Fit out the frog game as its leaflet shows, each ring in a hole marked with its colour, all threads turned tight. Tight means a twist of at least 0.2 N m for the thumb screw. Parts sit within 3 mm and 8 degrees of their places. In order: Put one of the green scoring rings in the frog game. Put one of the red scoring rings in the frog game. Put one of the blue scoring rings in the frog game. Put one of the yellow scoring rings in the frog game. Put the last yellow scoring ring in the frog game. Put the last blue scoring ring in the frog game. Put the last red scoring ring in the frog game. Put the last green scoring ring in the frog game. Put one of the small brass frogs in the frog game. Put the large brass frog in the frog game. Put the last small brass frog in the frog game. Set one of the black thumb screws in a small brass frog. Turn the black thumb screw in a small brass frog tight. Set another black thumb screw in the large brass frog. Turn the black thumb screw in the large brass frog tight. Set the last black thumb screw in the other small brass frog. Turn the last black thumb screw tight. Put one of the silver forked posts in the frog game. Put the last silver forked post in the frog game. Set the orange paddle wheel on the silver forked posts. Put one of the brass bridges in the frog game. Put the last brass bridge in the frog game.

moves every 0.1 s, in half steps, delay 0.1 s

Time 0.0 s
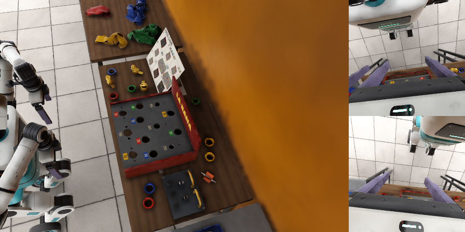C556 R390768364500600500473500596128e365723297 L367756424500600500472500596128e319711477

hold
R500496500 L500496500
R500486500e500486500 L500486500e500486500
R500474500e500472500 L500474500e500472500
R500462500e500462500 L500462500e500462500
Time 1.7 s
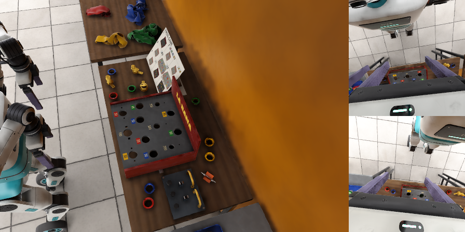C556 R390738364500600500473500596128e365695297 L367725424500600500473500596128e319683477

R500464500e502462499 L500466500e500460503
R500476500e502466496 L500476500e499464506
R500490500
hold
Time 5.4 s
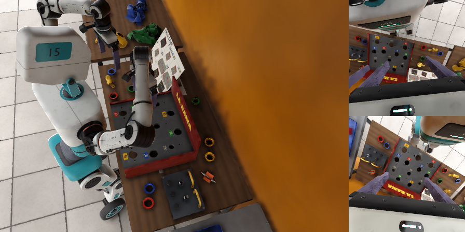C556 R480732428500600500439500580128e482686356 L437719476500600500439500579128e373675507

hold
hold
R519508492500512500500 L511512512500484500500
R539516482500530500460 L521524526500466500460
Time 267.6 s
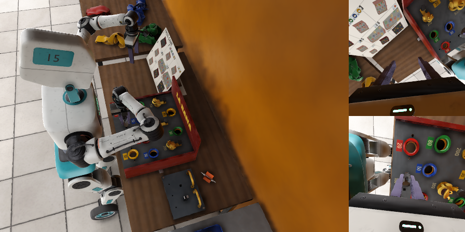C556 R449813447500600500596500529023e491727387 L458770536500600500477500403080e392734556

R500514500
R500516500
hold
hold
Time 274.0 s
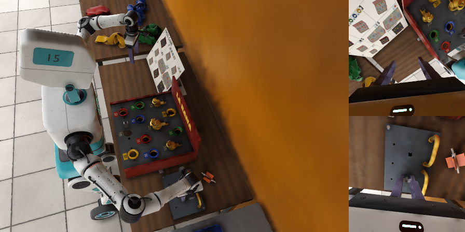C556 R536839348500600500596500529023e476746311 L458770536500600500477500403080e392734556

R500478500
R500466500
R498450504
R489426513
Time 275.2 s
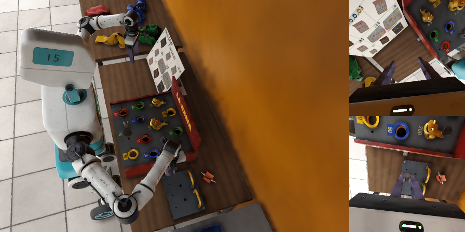C556 R508805375501600499596499529023e473734309 L458770536500600500477500403080e392734556

R411486586
R410486587
R411486589
R411484589
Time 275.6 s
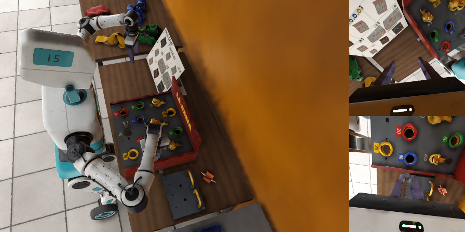C556 R489802394501600499596499529023e481730320 L458770536500600500477500403080e392734556

R411484589e543466585
R411486589e540464597
R411490586e534468609
R411500586e527476616
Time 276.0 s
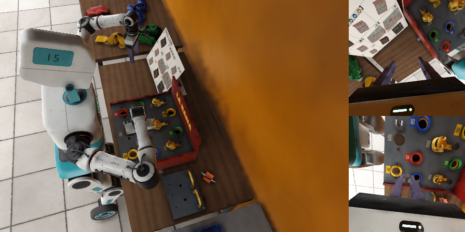C556 R472799411501600499596499529023e488724336 L458770536500600500477500403080e392733556

R416512582e518484620
R433534565
R457550543
R479552522
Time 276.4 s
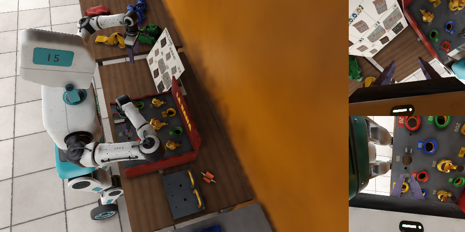C556 R456806427501600499596500529023e493722364 L458770536500600500477500403080e392734556

R494542509
R500522503
hold
hold
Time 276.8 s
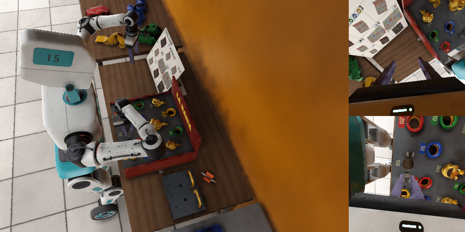C556 R455811428500600500596500529023e494725366 L458770536500600500477500403080e392734556

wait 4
R500506500
R500514500
R500514500
R500512500
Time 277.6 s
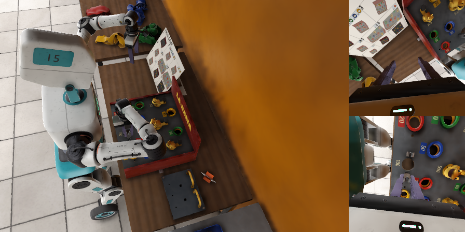C556 R455813428500600500596500529023e494726366 L458770536500600500477500403080e392734556

R497514500
R498514501
R500508500
hold
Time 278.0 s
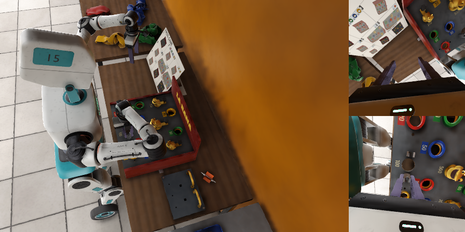C556 R455816428500600500596500529023e495728367 L458770536500600500477500403080e392734556

hold
R500508500
R500514500500500500512
hold
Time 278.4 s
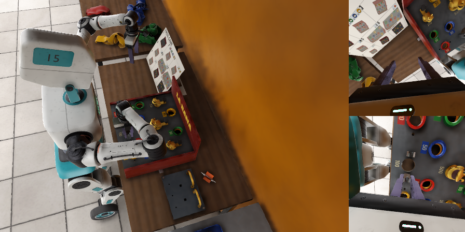C556 R455817428500600500596500529023e495728367 L458770536500600500477500403080e392734556

hold
R500500500
hold
hold
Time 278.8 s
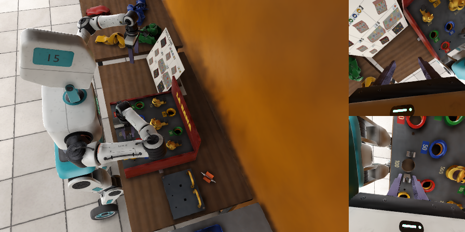C556 R455818428500600500596500529035e495729368 L458770536500600500477500403080e392734556

R500496500
R500478500
R502456499500500500527
R512440489500496500500
R530434476499494498500e491462450
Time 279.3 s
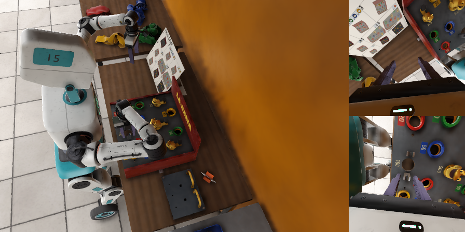C556 R455813428500600500596500529056e494727366 L458770536500600500477500403080e392734556

R558450454497492500500e489476419
R581474434497488500500e485498397
R593494423494486499500
R596506421494486499500
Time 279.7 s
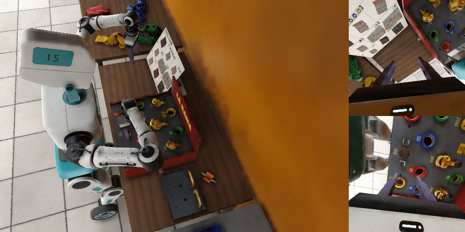C556 R467802418501600499593500536062e492722349 L458770536500600500477500403080e392734556

R598514420495484496500
R598514420495482496500
R598516420495482496500
R599516422494482495500e473516448
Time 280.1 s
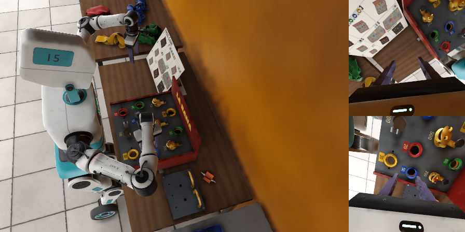C556 R488804400502600496588500547062e486728328 L458770536500600500477500403080e392734556

R601516425494482495500e476510460
R605516430494480495500
R609518439494480495500
R615520452494482495500
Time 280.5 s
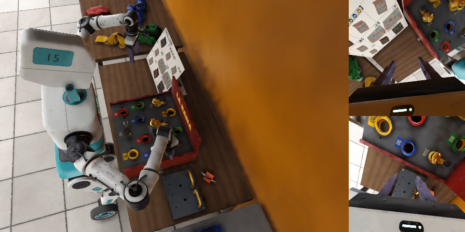C556 R510808384505600494581500559062e480732318 L458770536500600500477500403080e392733556

R622522467494482495500
R623524483496482495500
R625526499496482495500
R624528512495482494500e542510578
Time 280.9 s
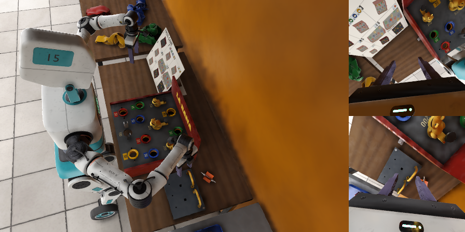C556 R539813375508599491571501571062e486736327 L458770536500600500477500403080e392733556

R622536518497484492500
R614546522497486492500
R590564519498488494500
R565572515498490494500
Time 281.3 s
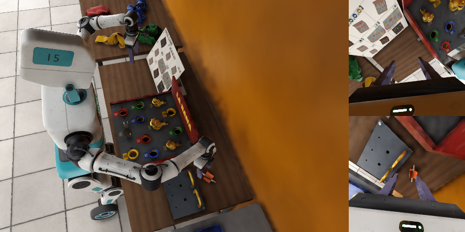C556 R561820377511599490563501578062e493740342 L458770536500600501477500403080e392733556

R536562509
R512544506
R504524505
hold
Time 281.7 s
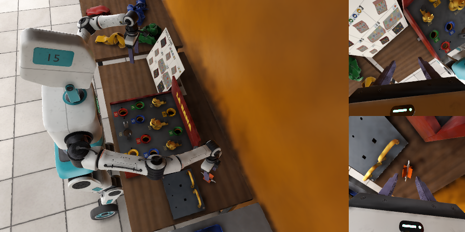C556 R570833379513599490560500580062e495749354 L458770536500600500477500403080e392733556

R500502503
hold
hold
hold
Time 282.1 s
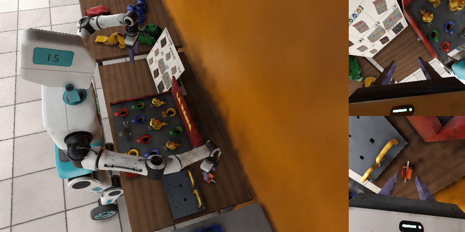C556 R570834379514599490559500580062e495750354 L458770536500600500477500403080e392733556

hold
R500524497
R501546494500502500500
R500552497
R500546500
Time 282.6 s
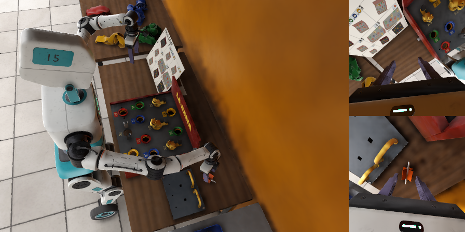C556 R570839379514599490560500580062e495752355 L458770536500600500477500403080e392734556

R500538500
R500528500
R500516500
hold
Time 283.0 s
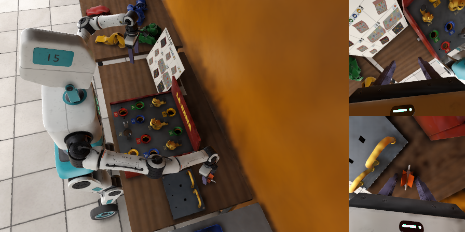C556 R570848379513599490560500580062e495758358 L458770536500600500477500403080e392733556

R500500500
R500500500500500500460
R500500500500500500460
R500500500500500500460
R500500500500500500460
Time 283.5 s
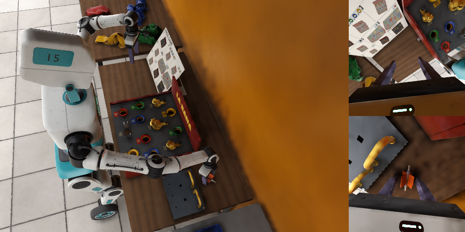C556 R570848379514599490560500580056e495758358 L458770536500600500477500403080e392733556

R500500500500500500462
hold
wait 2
R500478500
R497452500500502500500
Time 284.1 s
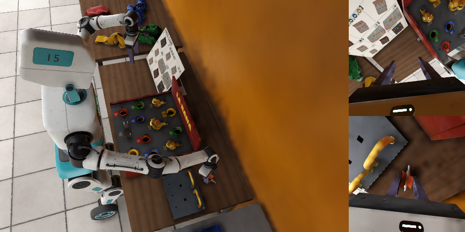C556 R570848379514599490560500580037e495757357 L458770536500600500477500403080e392734556

R486420498500506500500
R466402497500510500500
R443400496500512500500
R419414497500512503500
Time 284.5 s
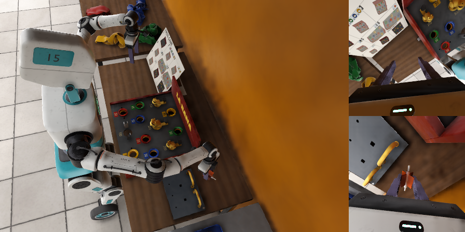C556 R565830378515598489564499577037e494744343 L458770536500600500477500403080e392734556

R400434495500512503500e472448424
R388450494500514503500e467460427
R381462499501516504500e466472436
R381468509501516504500e472476454
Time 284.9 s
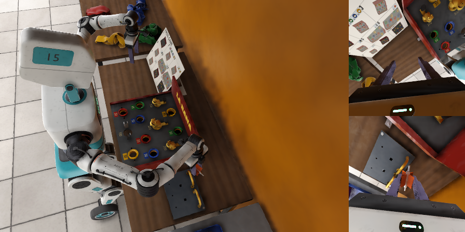C556 R546817378514598488570499571037e488736331 L458770536500600500477500403080e392733556

R382470521500516503500
R383474532500518503500
R388476546500518503500
R393478557500516503500
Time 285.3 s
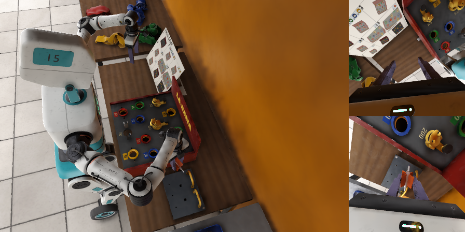C556 R520810382512598487579499562037e483732323 L458770536500600500477500403080e392734556

R399480568500516503500
R403480577500518503500
R405482580501516502500e527472579
R407484579501516502500
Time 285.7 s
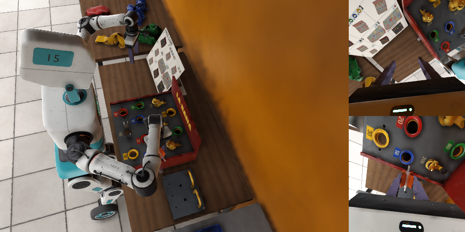C556 R498806396510598485586500551037e488728333 L458770536500600500477500403080e392734556

R406482582501516502500
R406482582501514502500
R406484582501514502500
R406488582502514503500e496478614
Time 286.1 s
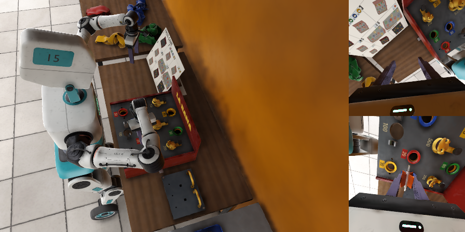C556 R478802414508598484591499541037e492722354 L458770536500600500477500403080e392734556

R408498581502512503500
R413512577501512502500
R432534559501510502500
R455550540503506500500
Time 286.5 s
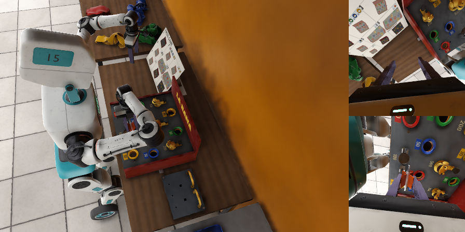C556 R459802431506598483595500532037e491719379 L458770536500600500477500403080e392734556

R480550520
R495540506
R498522501501500502500
hold
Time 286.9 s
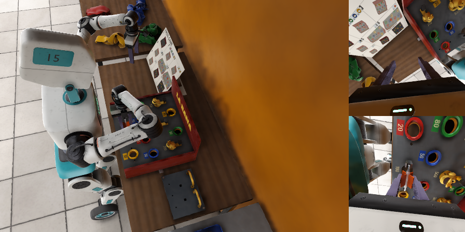C556 R453812436505598483596500529037e490725388 L458770536500600500477500403080e392734556

hold
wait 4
R500506500
R500512500
R500514500
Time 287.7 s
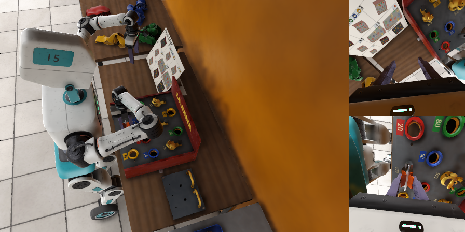C556 R452813437505598484596500529037e490725388 L458770536500600500477500403080e392734556

R500512500
R500514500
R500514500
R500510500
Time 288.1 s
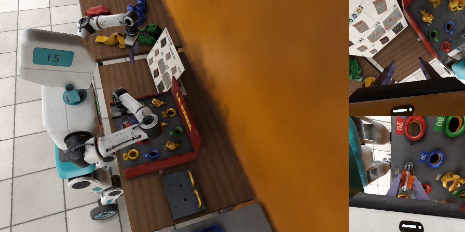C556 R452816436505598483596500529037e490727389 L458770536500600500477500403080e392734556

hold
hold
hold
R500506500
R500514500500500500522
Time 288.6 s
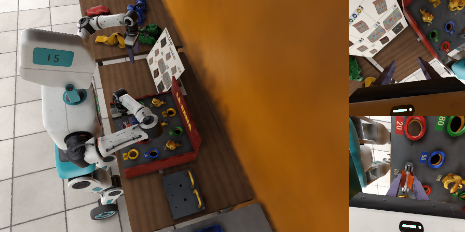C556 R452817437505598484596500529037e490727389 L458770536500600500477500403080e392734556

hold
hold
hold
hold
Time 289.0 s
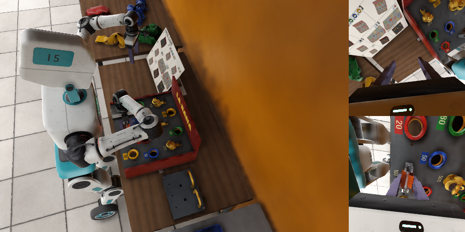C556 R452819437505599484596500529037e490728390 L458770536500600500477500403080e392734556

hold
R500498500
R500478500
R502456499
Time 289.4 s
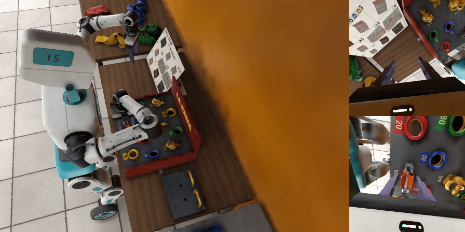C556 R452818436505598483596500529059e490727389 L458770536500600500477500403080e392734556

R505434496
R514424492500500500476
R542438472501500502500
R569460453503500500500
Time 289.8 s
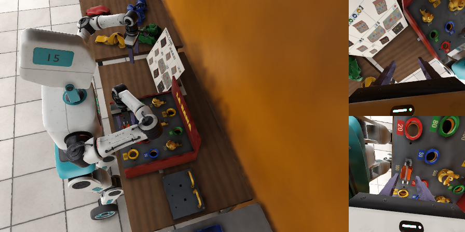C556 R455804435505599484596500530059e491720381 L458770536500600500477500403080e392734556

R587482440504500502500
R597498436e512510386
R600510433503500500500e502516390
R600516433504500499500e494520396
